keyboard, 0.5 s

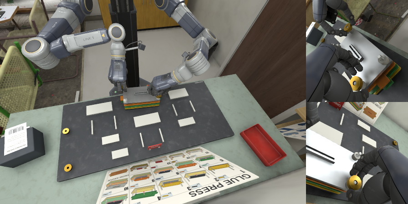R -114 548 432, 0 100 0, 0 0 -100, 24, tips 14 26 124, 24 64 125, 6 65 126, -10 43 56, -22 42 51. L 56 547 400, -5 100 -7, 99 5 -10, 34, tips 15 -22 124, 24 -71 125, 7 -72 126, -10 -40 66, -21 -39 60. Base. Camera 654, 4 84 54, 100 -5 0

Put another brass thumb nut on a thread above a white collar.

R> a1 z11 thumb 0 -3 0 index 0 6 0 middle 0 5 0 ring 0 -2 8 little 0 -2 7 L> x1
